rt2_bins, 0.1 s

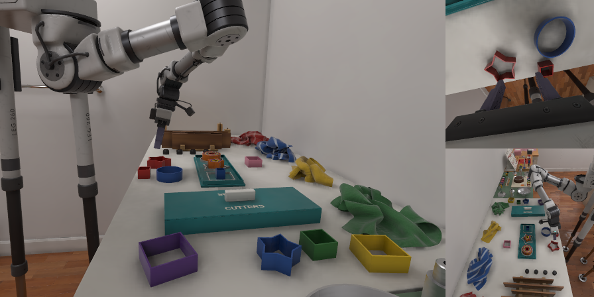R 310 278 99, -19 -8 -98, 39 -92 0, 63. Base. Camera 720 -514 272, -22 95 -21, 97 23 4

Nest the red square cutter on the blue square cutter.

0 128 128 128 128 128 128 109 127 115 128
